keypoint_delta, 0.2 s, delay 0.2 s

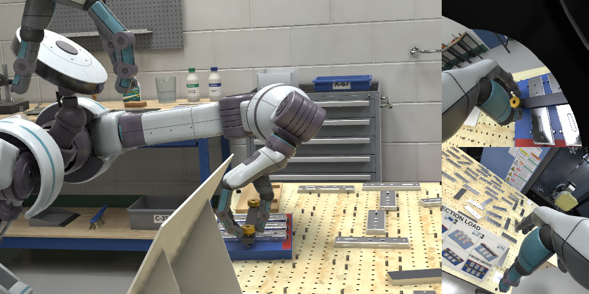R -191 79 903, 0 100 0, 98 0 -22, 119, tips 21 -14 152, 30 130 154, 6 130 155. L 30 450 1442, 0 100 1, 97 -1 23, 28, tips 21 -33 153, 34 -81 154, 8 -82 154. Camera 521, -1 19 98, 100 6 0

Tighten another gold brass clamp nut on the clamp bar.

R500499501500500500500500500t500500500i500500500m500500500 L499500502482499536519499462t500503500i500495500m501496500
